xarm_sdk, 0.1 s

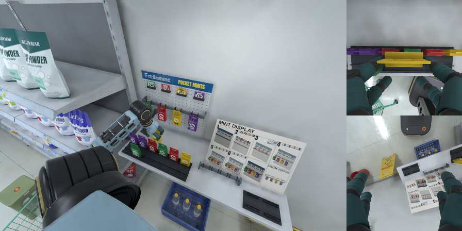R 375 -169 592, 0 0 -100, 0 100 0, 112, tips 19 -66 131, 19 66 131, -19 66 131, -19 -66 131. L 372 470 231, 28 11 -95, 34 -94 0, 52, tips 19 34 131, 19 -35 131, -19 -29 131, -19 29 131. Base. Head 45 40. Camera 112 62 762, 54 54 -64, 71 -71 0
right.set_servo_cartesian([375.4, -168.8, 592.2, 180.0, 0.0, 179.9])
right.set_gripper_position(850)
right.move_thumb(18.6, -65.9, 131.1)
right.move_index(18.6, 65.7, 131.2)
right.move_middle(-18.6, 65.7, 131.2)
right.move_ring(-18.6, -65.7, 131.2)
left.set_servo_cartesian([371.7, 470.1, 231.4, -179.8, -17.6, 20.1])
left.set_gripper_position(399)
left.move_thumb(18.5, 33.6, 131.3)
left.move_index(18.6, -35.0, 131.4)
left.move_middle(-18.6, -29.3, 130.9)
left.move_ring(-18.6, 29.3, 130.9)
base.move(0.0, 0.0, 0.0)
head.move(45.0, 39.9)

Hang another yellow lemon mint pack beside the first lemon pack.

right.set_servo_cartesian([375.3, -169.0, 592.2, 179.9, 0.0, 179.9])
right.move_thumb(18.6, -65.8, 131.2)
left.set_servo_cartesian([429.8, 452.7, 233.3, -179.9, -18.0, 20.0])
left.set_gripper_position(281)
left.move_thumb(18.5, 30.3, 131.0)
left.move_index(18.6, -28.0, 131.4)
left.move_middle(-18.6, -28.2, 130.9)
left.move_ring(-18.6, 28.3, 130.9)
head.move(44.9, 40.0)
